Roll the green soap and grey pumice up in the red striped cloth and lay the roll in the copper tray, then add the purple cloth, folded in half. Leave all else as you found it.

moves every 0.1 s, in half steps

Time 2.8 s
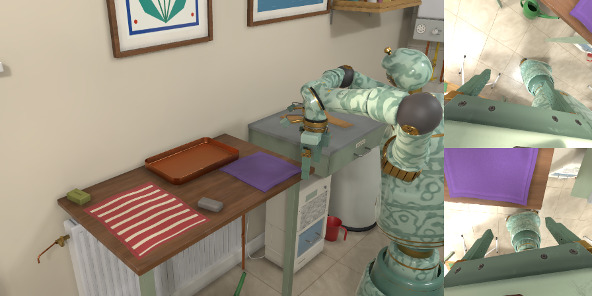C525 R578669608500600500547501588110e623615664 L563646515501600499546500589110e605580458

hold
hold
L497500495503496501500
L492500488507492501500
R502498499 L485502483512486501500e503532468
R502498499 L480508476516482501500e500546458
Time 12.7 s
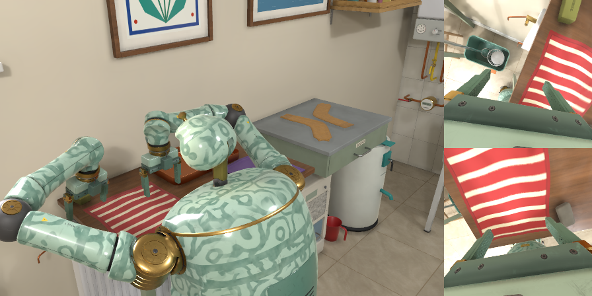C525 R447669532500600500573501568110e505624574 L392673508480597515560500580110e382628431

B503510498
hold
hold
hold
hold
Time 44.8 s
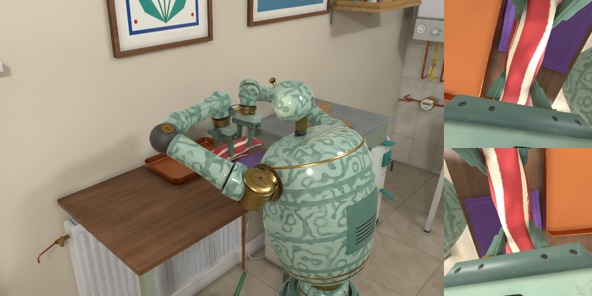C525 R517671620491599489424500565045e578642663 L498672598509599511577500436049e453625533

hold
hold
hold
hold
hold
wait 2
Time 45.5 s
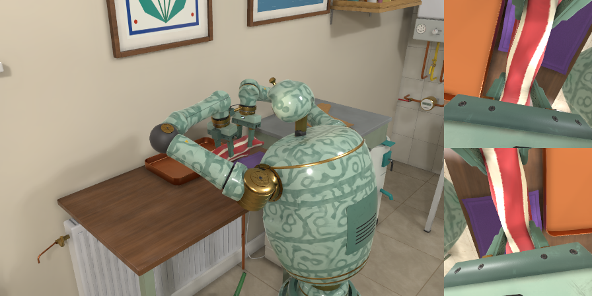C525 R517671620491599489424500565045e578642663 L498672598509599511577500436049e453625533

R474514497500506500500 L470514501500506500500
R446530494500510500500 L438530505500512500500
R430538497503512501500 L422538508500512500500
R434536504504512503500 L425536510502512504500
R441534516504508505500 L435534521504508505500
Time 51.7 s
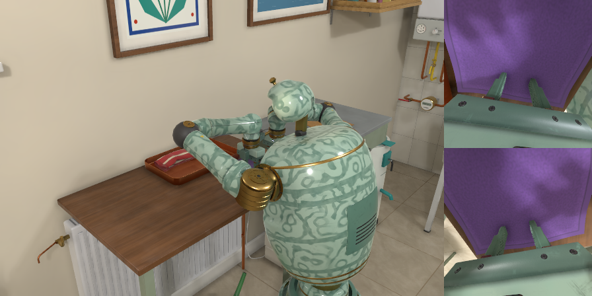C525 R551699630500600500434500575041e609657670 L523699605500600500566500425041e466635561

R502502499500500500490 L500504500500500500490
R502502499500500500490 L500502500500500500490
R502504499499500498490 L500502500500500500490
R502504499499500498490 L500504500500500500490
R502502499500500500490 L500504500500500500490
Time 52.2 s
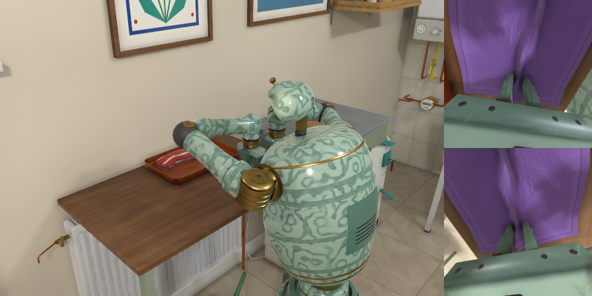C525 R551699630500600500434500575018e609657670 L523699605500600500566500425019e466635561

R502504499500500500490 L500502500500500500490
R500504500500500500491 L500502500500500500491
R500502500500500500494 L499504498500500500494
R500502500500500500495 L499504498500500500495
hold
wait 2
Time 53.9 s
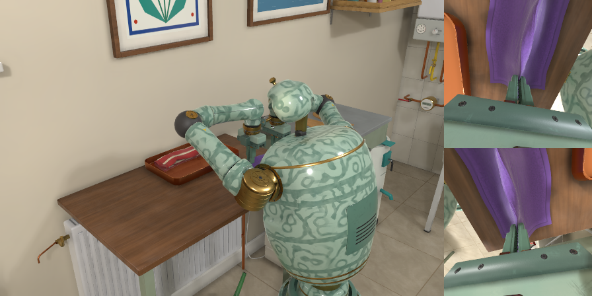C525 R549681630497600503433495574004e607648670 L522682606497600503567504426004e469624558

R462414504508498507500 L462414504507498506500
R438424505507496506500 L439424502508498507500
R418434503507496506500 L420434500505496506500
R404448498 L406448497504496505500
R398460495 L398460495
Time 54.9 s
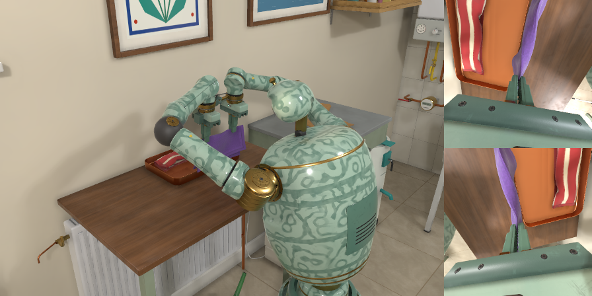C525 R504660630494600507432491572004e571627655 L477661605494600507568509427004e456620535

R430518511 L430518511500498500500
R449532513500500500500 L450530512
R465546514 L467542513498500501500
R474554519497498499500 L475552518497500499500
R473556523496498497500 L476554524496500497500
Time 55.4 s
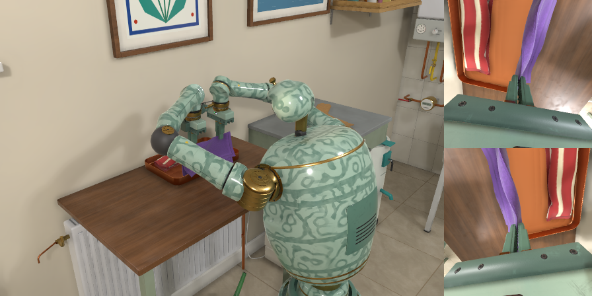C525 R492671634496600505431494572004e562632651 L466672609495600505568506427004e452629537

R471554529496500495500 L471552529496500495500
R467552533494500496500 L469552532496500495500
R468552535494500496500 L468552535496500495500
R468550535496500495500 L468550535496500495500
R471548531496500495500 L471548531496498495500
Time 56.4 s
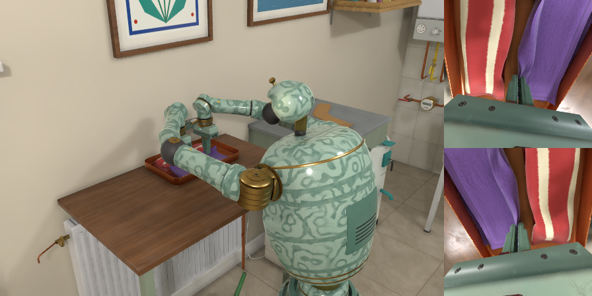C525 R479693648503600496432505573004e549646642 L452694623503600496569495427006e456646553

R501498497500500500500
hold
R502500499
hold
L501498497
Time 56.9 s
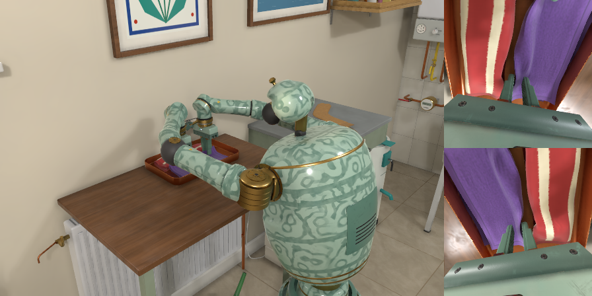C525 R479693648503600496432505573018e548646642 L452694623504600496568495427018e456646553

hold
hold
hold
R504470500501500502500 L501470497503500501500
R511442499502500504500 L503440492505500502500
R527426492503500507500 L513426476507500501500
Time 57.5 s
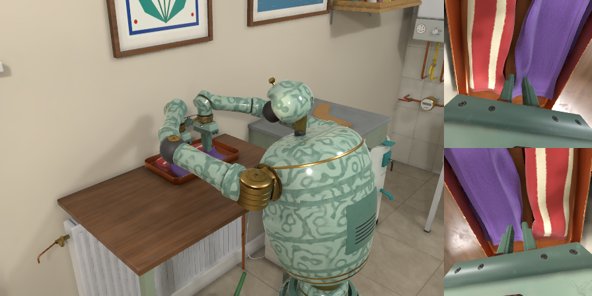C525 R479688648502600497432504573018e550642643 L452689623503600498568497427018e456643552

R544430482502500508509 L523430459507500501509
R562440471500500509500 L530440442509500500500
R574452461499500512511 L540450429511500499511
R582462453500500513500 L544462420513500499500
R587468450499500512512e574512549 L548468414514500496512
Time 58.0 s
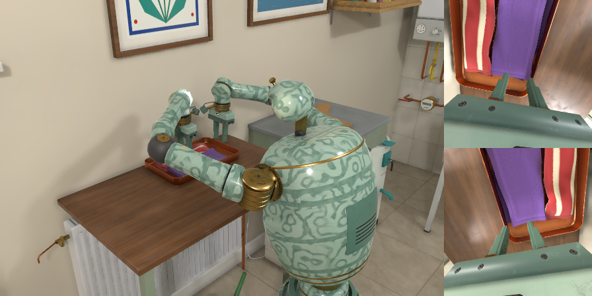C525 R495673640492600498432496573038e568637656 L460674607502600508569504427038e449635533

R586474449497498512500 L549472411512500497500
R581478451497498512500 L544474415512500497500
R554484468 L530484446
L512494479
R502500499
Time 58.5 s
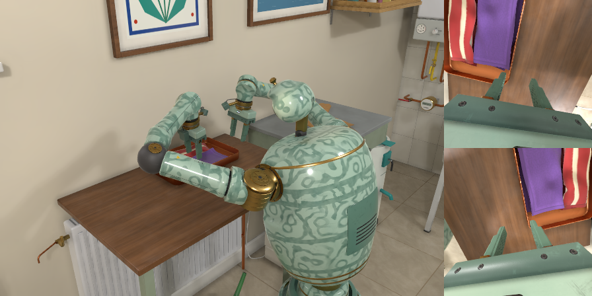C525 R511668631483599497432490572050e580640663 L469669591504599516569509428050e446634516

L500502500
hold
hold
hold
hold
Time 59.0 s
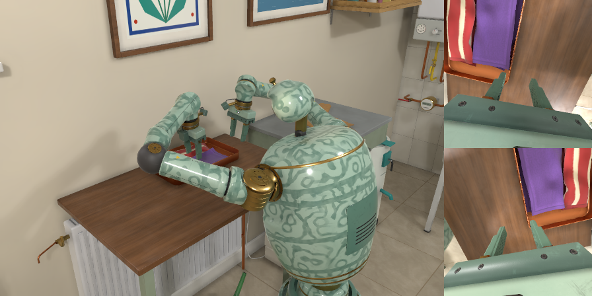C525 R511669631484599497431491572050e580640663 L469670591504599516569509428050e446634516

R499500498
hold
hold
hold
hold
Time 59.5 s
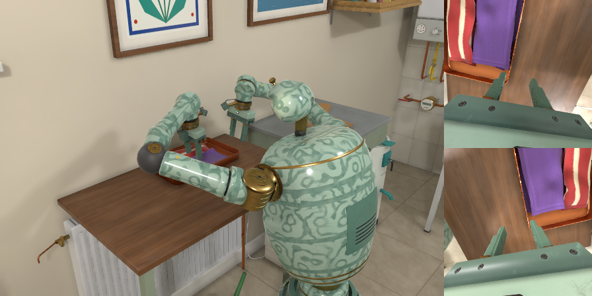C525 R510669631484599497431491572050e579640663 L469670591504599516569508428050e446634516

hold
hold
hold
hold
hold
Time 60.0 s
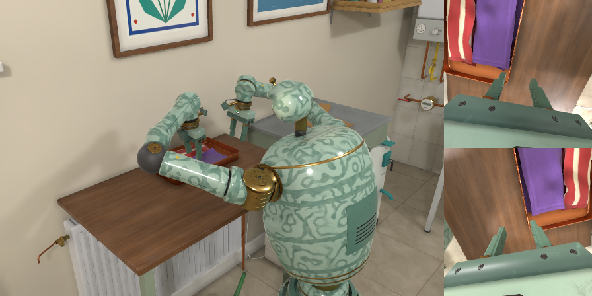C525 R510669631484599497431491572050e579640663 L469670591504599516569508428050e446634516

done
